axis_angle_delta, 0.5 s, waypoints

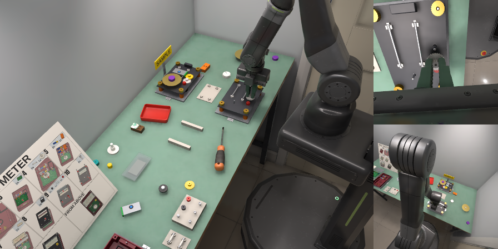R 346 6 73, 0 0 -100, -99 -17 0, 9. Base. Camera -84 889 947, 45 -51 -73, -79 -61 -5

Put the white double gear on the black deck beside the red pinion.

position: 0.0 0.0 -1.9; rotation: -0.33 0.89 0.30 0.1; gripper: 0.7
base: 0.0 0.0 0.0
